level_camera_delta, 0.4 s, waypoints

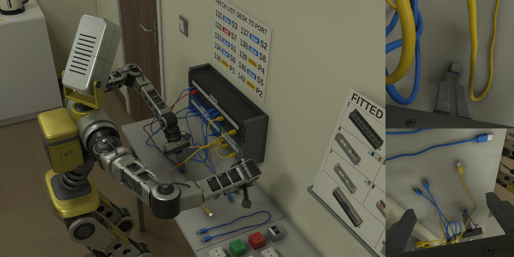R 125 1060 1130, -22 85 48, -90 0 -43, 100. L -50 1214 1454, 27 89 -36, -81 0 -59, 0. Base. Camera 1245, 0 57 82, 100 0 0

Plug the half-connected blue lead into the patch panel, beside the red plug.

L486502518 B500500500
